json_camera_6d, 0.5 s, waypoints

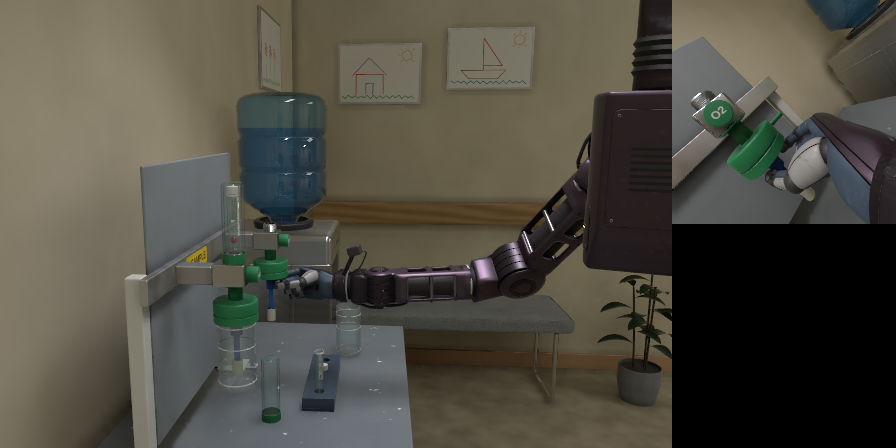R -117 115 1118, -90 13 -42, -44 -16 89, 17, tips 14 19 105, 13 59 106, 6 37 55, -8 35 50, -18 35 45. Base. Camera 519, 0 -99 -16
{"arm": {"position": [-0.117, 0.115, 1.118], "rotation": [-0.045, -0.980, -0.195, -0.438, -0.156, 0.885], "gripper": 0.017, "thumb": [0.014, 0.019, 0.105], "index": [0.013, 0.059, 0.106], "middle": [0.006, 0.037, 0.055], "ring": [-0.008, 0.035, 0.050], "little": [-0.018, 0.035, 0.045]}, "base": [0.000, 0.000, 0.000]}

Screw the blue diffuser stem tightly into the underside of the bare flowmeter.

{"arm": {"position": [-0.120, 0.119, 1.099], "rotation": [-0.036, -0.985, -0.168, -0.132, -0.162, 0.978], "gripper": 0.015, "thumb": [0.013, 0.020, 0.105], "index": [0.013, 0.059, 0.106], "middle": [0.006, 0.037, 0.062], "ring": [-0.008, 0.034, 0.055], "little": [-0.018, 0.033, 0.049]}, "base": [0.000, 0.000, 0.000]}
